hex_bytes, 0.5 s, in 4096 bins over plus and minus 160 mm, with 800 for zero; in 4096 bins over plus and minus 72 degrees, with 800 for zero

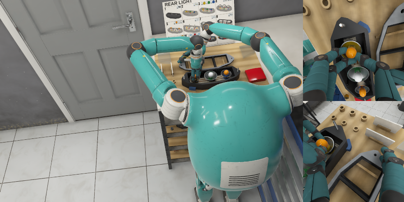R 73 1162 1117, -49 74 -46, -65 3 76, 126, tips 0 -77 145, 12 74 147, -12 74 147. L 104 1152 1037, 0 100 -1, 21 1 98, 4, tips 0 11 142, 12 -22 146, -12 1 139. Base. Camera 2099, -10 79 61, 99 12 0

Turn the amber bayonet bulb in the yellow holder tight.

8137E67B58008008001298008218018008008008008008007EA8027BC800800800FFF80092C8BC80067289D8007C4833800800800
